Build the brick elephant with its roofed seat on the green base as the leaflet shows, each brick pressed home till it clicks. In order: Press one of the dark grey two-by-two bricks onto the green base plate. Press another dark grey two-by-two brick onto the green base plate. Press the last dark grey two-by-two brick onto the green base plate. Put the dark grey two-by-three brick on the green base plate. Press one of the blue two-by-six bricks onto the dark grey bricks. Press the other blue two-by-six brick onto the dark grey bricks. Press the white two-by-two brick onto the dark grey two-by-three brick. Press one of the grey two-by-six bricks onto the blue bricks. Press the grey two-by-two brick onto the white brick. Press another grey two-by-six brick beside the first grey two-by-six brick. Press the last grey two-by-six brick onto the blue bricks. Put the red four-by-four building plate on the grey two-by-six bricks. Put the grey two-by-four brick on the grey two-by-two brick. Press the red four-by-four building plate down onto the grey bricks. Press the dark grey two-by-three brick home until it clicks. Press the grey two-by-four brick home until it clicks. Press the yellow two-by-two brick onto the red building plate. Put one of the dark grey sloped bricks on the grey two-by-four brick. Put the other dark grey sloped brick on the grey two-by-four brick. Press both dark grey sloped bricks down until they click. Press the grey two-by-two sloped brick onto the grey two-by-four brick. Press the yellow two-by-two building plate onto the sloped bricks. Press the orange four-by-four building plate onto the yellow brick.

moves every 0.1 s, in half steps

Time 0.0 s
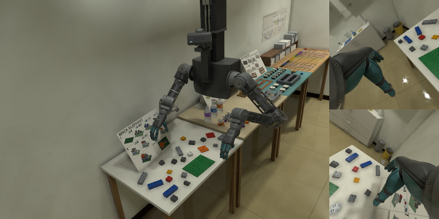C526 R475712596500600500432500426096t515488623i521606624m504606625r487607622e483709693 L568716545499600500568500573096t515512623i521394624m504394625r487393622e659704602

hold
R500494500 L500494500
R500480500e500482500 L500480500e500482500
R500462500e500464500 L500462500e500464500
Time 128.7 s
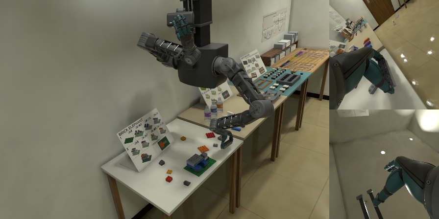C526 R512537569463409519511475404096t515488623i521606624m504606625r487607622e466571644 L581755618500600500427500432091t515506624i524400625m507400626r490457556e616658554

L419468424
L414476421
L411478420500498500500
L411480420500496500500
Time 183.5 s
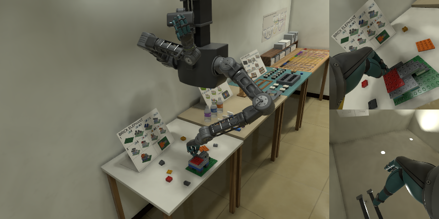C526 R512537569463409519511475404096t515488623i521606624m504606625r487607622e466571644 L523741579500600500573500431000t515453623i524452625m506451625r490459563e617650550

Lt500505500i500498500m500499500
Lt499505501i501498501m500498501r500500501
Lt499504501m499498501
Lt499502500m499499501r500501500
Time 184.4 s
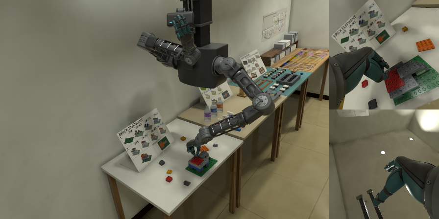C526 R512537569463409519511475404096t515488623i521606624m504606625r487607622e466571644 L523741579500600500573500431015t514474626i527429629m504459609r490459563e617650550

Lt500539497i491465495m500495467
Lt502522496i494484496
Lt502510497i497493497m501498498r500500501
Lm501499499
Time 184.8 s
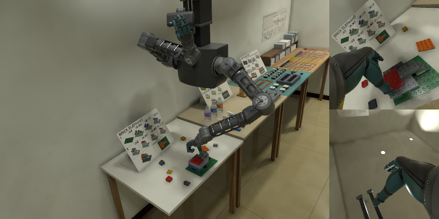C526 R512537569463409519511475404096t515488623i521606624m504606625r487607622e466571644 L523741579500600500573500431072t514512623i518396625m504455577r490460566e617650550

Lt501501500i499497499
Li499497499m500500498
Li499497499m501501498
Lm501502499
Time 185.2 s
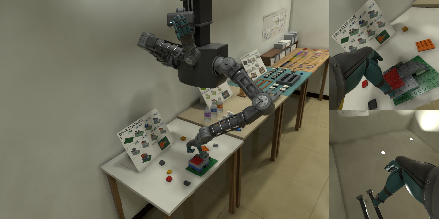C526 R512537569463409519511475404096t515488623i521606624m504606625r487607622e466571644 L523741579500600500573500431074t515513623i516394624m505455575r490460566e617650550

Lt500489502i499505502
L501494502t500482502i499512502m501501499
L501490502499500502500
L503486503497500503500t500489500i499513500
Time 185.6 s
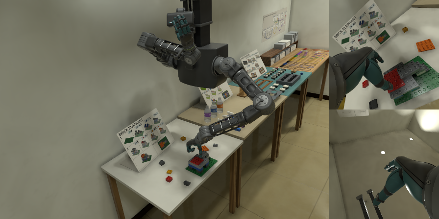C526 R512537569463409519511475404096t515488623i521606624m504606625r487607622e466571644 L523740579499600499573500431050t515496625i515406626m506456574r490460566e618650550

L509486508495500504500t500490500i500510500
L514488512495500504500t500487500i500511500
L519490515495500506500t500487500i500511500
L522494518495500506500t500490500i500511500
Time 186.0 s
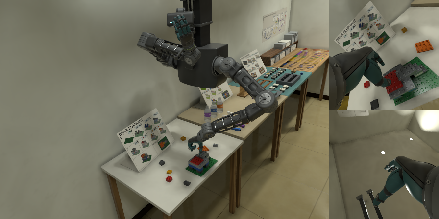C526 R512537569463409519511475404096t515488623i521606624m504606625r487607622e466571644 L526738581496600496573500431029t515482625i515420626m507456574r490460566e621647551

L523496522493498506500t500492500i500511500
L526500524493498506500t500491500i500513500
L528500525493500506500t500490500i500513500
L530500524493500506500t500489500i500514500
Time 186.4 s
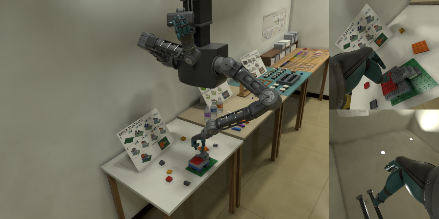C526 R512537569463409519511475404096t515488623i521606624m504606625r487607622e466571644 L531737586492599491573500432011t515472625i515435626m507456574r490460566e626645553

L531500526492500507500t500496499i500503499
L531502528492500507500t501490497i502511497m500500499r500500499
L532502530492500509500t500495500i500504500m499500500r500499500
L532500530492500509500t500498501i500503501r500499500
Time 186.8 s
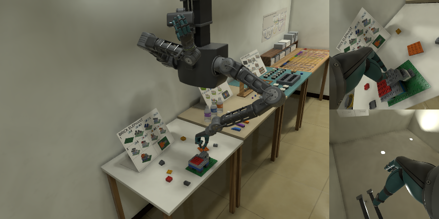C526 R512537569463409519511475404096t515488623i521606624m504606625r487607622e466571644 L537738591486598485574500432000t515463624i516444625m506456574r490459566e632643556

L534500529492498509500t500500501m500500501r500500501
L533500528492498507500t500493497i501508497m500500499r500500499
L534502529492500507500t500499500i500500499m500500501r500501500
L531508528493500506500i500498500
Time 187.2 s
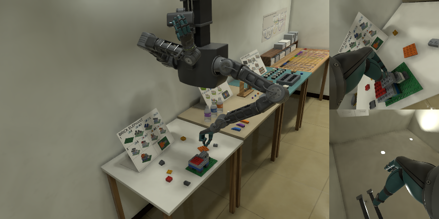C526 R512537569463409519511475404096t515488623i521606624m504606625r487607622e466571644 L544738597482596480574500433000t515461624i516446624m506456574r490460566e638641559

L528516525m500500501
L522524518499500502500
L517530514
L511534507
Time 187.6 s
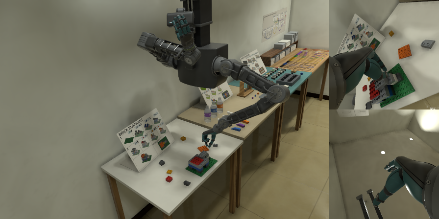C526 R512537569463409519511475404096t515488623i521606624m504606625r487607622e466571644 L548743601480596479574501433000t515463625i516443625m506456575r490460566e640642562

L503534503
L499534498
L499532498
L499530498
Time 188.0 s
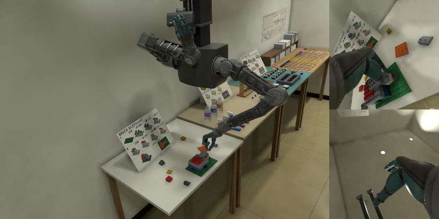C526 R512537569463409519511475404096t515488623i521606624m504606625r487607622e466571644 L548750600480596479574500433000t515463625i516443625m506456575r490460566e639647563

L498528499
L497524497
L499520496
L499518496
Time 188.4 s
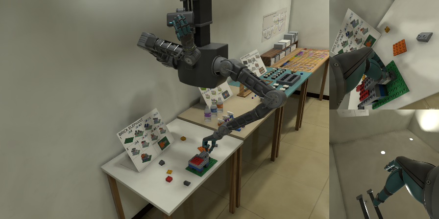C526 R512537569463409519511475404096t515488623i521606624m504606625r487607622e466571644 L547754600480596479574501433000t515463625i516443625m506456575r490460566e637650563

L499514498
L498508501
hold
hold
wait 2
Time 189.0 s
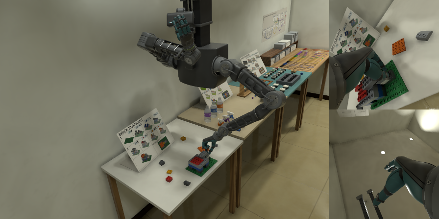C526 R512537569463409519511475404096t515488623i521606624m504606625r487607622e466571644 L547756600480596479574501433000t515463625i516443625m506456575r490460566e637652563

L498508494
L495518491
L495520491
L496518495
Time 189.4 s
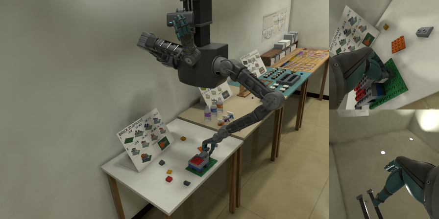C526 R512537569463409519511475404096t515488623i521606624m504606625r487607622e466571644 L546759598480596479574501433000t515463625i516443625m506456575r490460566e635653563

L499516498
L500516500
L501520498
L503524495
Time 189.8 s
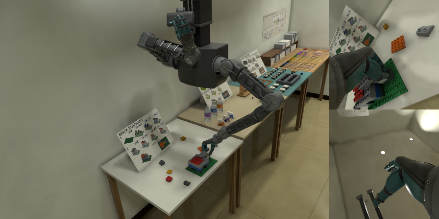C526 R512537569463409519511475404096t515488623i521606624m504606625r487607622e466571644 L546760599479596480574502433000t515465625i517447624m506456575r490460566e635654564

L503530495i499496502
L504534493497500497500t500497499
L506536492t500495498i499493503
L508538491t499493498i498491504
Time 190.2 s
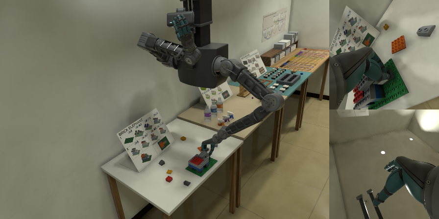C526 R512537569463409519511475404096t515488623i521606624m504606625r487607622e466571644 L545760599478595480574503433000t516468625i517449623m506456575r490460566e634655564

Lt499492498i498489504
Lt499491498i498487504
Lt499489497i498485504
L509536489t499488497i498484504
L508528491i497483505
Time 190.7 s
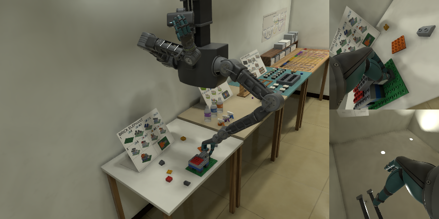C526 R512537569463409519511475404096t515488623i521606624m504606625r487607622e466571644 L545760599478596480574503433000t515467625i517449624m506456575r490460566e634655564

L508518493t499487496i497482504
L507504496i497482504
L504490499t500493498
L500474506t500504502
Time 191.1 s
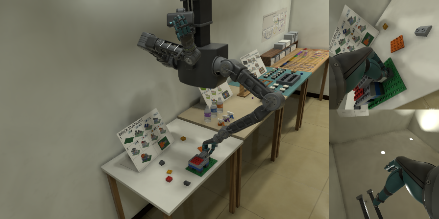C526 R512537569463409519511475404096t515488623i521606624m504606625r487607622e466572644 L547759599480596479574501433000t515455622i515436628m506456575r490460566e635654563

L504454505t500507503i500503499
L506446505501500498500i501506498
L501440504503500497500i501506498
L494440495508500491500i501502498
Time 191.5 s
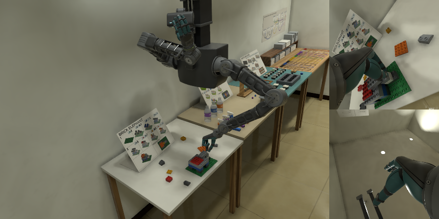C526 R512537569463409519511475404096t515488623i521606624m504606625r487607622e466571644 L547749600481596479574500433000t514462625i516445626m506456575r490460566e638647562

L488444487515498487500t501501500
L475460472518498482500i500498499
L464478463520498482500
L461492460520500482500e457498467
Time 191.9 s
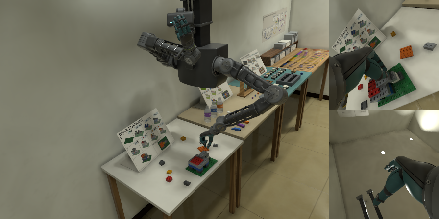C526 R512537569463409519511475404096t515488623i521606624m504606625r487607622e466571644 L544740595492599490575499433000t515463625i516444625m506456575r490460566e634641556

L466498464518500484500e457504473
L475500472514500490500e470504482
L482502482
L491502492503498497500
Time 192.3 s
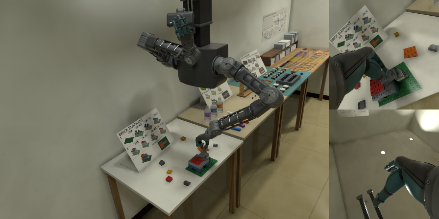C526 R512537569463409519511475404096t515488623i521606624m504606625r487607622e466572644 L539740590499600499574500433000t515463625i516444625m506456575r490460566e627642552

L495500497
hold
hold
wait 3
L502502499
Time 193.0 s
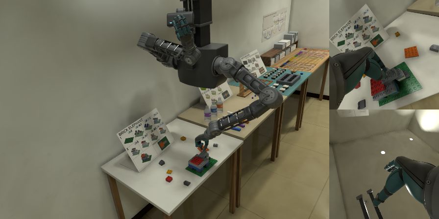C526 R512537569463409519511475404096t515488623i521606624m504606625r487607622e466572644 L538740590500600500575500434000t515463625i516444625m506456575r490460566e627643552

hold
L502502499
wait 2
L501512498
L501522498
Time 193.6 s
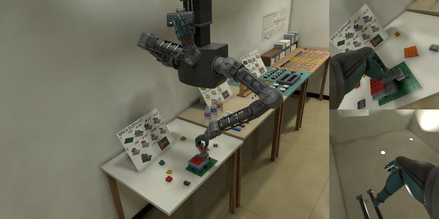C526 R512537569463409519511475404096t515488623i521606624m504606625r487607622e466572644 L538741589500600500575500434000t515463625i516444625m506456575r490460566e627643552

L501524498
L500518500
L499518498
L500520500
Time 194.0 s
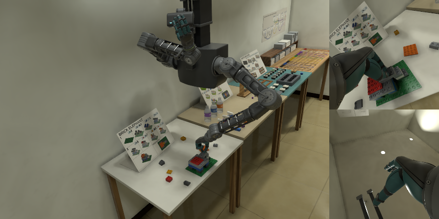C526 R512537569463409519511475404096t515488623i521606624m504606625r487607622e466571644 L538745589500600500575500434000t515463625i516444625m506456575r490460566e625645552

L501526498
L503528495i499498501
L505532494i499496502
L507536494t499498499i498494502
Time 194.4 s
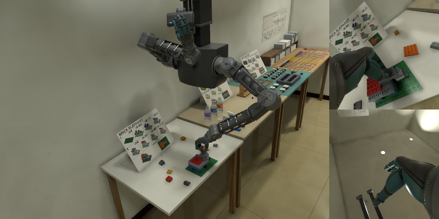C526 R512537569463409519511475404096t515488623i521606624m504606625r487607622e466571644 L538746590499600501575501434000t515465625i517448624m506456575r490460566e624645552

L507540494t499497499i498492503
L508542491t499496499i498491503
Lt499495499i497489504
Lt499494498i497488503
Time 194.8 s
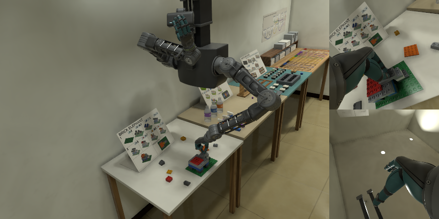C526 R512537569463409519511475404096t515488623i521606624m504606625r487607622e466572644 L537746590499600501575501434000t515467625i517450624m506456575r490460566e624646552

Lt499493498i497486503
L510540491t499492498i497484503
L508530491t499492498i497484504
L507520494t500494498i499494502m500500499
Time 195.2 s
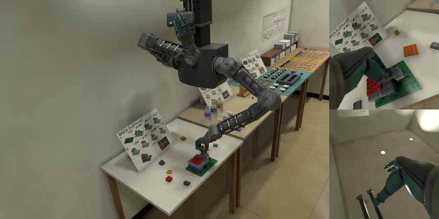C526 R512537569463409519511475404096t515488623i521606624m504606625r487607622e466572644 L538746590500600501575501434000t515464624i517447623m506456575r490460566e625646552

L505504494t501491497i500502500m500500497r500499498
L505490494t501487496i501508498r500500497
L503470495t502487496i502510497m500500497r500500497
L499456498t501493497i501508497m500500497r500500497
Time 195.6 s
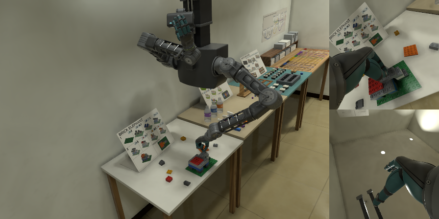C526 R512537569463409519511475404096t515488623i521606624m504606625r487607622e466572644 L538742589500600500575500434000t515458623i517448624m506456571r490460563e626644552

L500468500t500505502i499496502m500500502r500500503
L500488500m500500502
L498498501
Lm500500502r500500501
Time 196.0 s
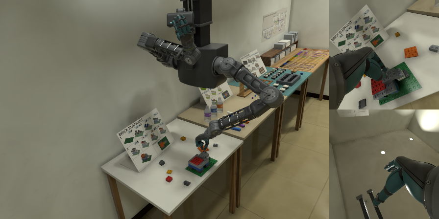C526 R512537569463409519511475404096t515488623i521606624m504606625r487607622e466572644 L538739589500600500575500434000t515463624i516444626m506456573r490460566e628642552

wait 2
Li500499500
Lt500505501i500492501m500500504
Lt499520503i500478503m499495523
Lt499536502i502468502m498472544
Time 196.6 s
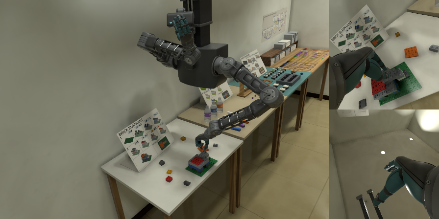C526 R512537569463409519511475404096t515488623i521606624m504606625r487607622e466572644 L538739589500600500575500434009t515469626i516435628m506456581r490460566e628642552

Lt500540498i506465498m500449544
Lt501531495i507472495m501448526
Li506483496m502463508
Lm501482500
